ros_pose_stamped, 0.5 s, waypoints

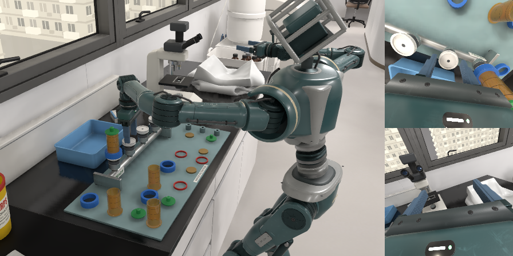R 493 -427 1195, 100 1 -1, 1 -100 1, 110. L 537 336 988, 1 -1 -100, -39 92 -1, 57. Base. Camera -373 1225 1662, 51 -73 -45, -81 -59 3
right_pose: {position: {x: 0.4927, y: -0.4275, z: 1.1948}, orientation: {x: 0.710, y: 0.005, z: 0.704, w: 0.000}}
right_gripper: {position: 0.1100}
left_pose: {position: {x: 0.5374, y: 0.3363, z: 0.9880}, orientation: {x: -0.200, y: 0.980, z: -0.007, w: 0.002}}
left_gripper: {position: 0.0565}
base: {forward: 0.0000, left: 0.0000, turn_left: 0.000}

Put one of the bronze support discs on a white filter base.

right_pose: {position: {x: 0.4923, y: -0.4274, z: 1.1950}, orientation: {x: 0.710, y: 0.005, z: 0.704, w: 0.000}}
left_pose: {position: {x: 0.3662, y: 0.2455, z: 0.9411}, orientation: {x: -0.200, y: 0.980, z: -0.008, w: -0.003}}
base: {forward: -0.0001, left: 0.0000, turn_left: 0.000}
